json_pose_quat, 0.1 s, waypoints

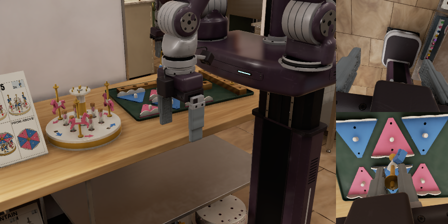R -63 -644 1011, -1 -18 -98, -100 0 1, 21. L 439 167 1107, 0 0 -100, 0 -100 0, 94. Base. Camera 887 770 1466, -52 -75 -40, -82 58 -2
{"right": {"position": [-0.063, -0.644, 1.011], "rotation": [0.067, 0.705, -0.704, 0.058], "gripper": 0.021}, "left": {"position": [0.439, 0.167, 1.107], "rotation": [0.001, -1.000, 0.000, 0.000], "gripper": 0.094}, "base": [0.000, 0.000, 0.000]}

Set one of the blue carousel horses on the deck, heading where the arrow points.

{"right": {"position": [0.004, -0.640, 1.011], "rotation": [0.053, 0.806, -0.585, 0.068], "gripper": 0.012}, "left": {"position": [0.438, 0.167, 1.108], "rotation": [0.001, -1.000, 0.000, 0.001]}, "base": [0.001, 0.000, 0.000]}
